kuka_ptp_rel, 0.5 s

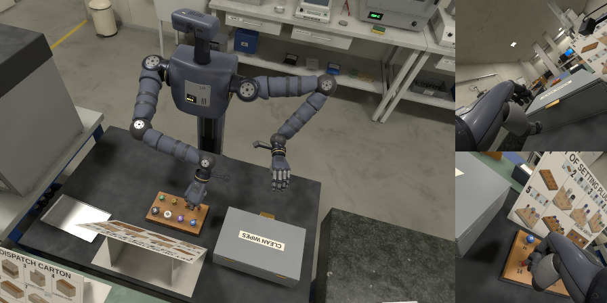R joints 77 -9 -95 75 -139 89 -81, 536 144 865, 1 1 -100, 98 -19 1, 0, tips 21 44 80, 18 44 123, 6 44 75, -10 40 66, -22 39 60. L joints 39 109 -91 138 -54 -60 137, 396 439 958, 70 15 -69, -68 -15 -72, 50, tips 15 -15 124, 21 -79 126, 4 -79 125, -12 -80 122, -27 -82 110. Torso joints 670. Base. Camera 1116 363 2005, -62 -12 -77, -27 96 6

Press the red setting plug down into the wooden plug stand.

R: PTP_REL {A1 -0.42, A2 -0.16, A3 -0.41, A4 -0.50, A5 -0.27, A6 -0.51, A7 0.12}
R: SET_index({index_x 0.0, index_y 1.7, index_z 0.2})
L: PTP_REL {A1 0.02, A2 -0.04, A3 0.06, A4 -0.07, A5 0.09, A6 0.09, A7 -0.02}
L: GRIP(49.5)
